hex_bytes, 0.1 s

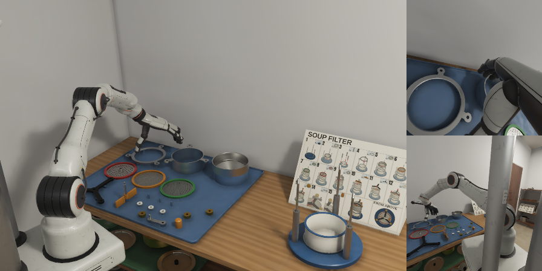R -254 943 1913, 0 100 3, 88 -1 48, 136, tips 20 -33 164, 30 166 165, 6 167 166, -17 168 161, -40 165 133. Base. Camera 1036, -2 42 91, 100 4 0

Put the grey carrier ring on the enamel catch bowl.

8DA7C684D800800800000800800800800800800800800800800800800800800800800800800
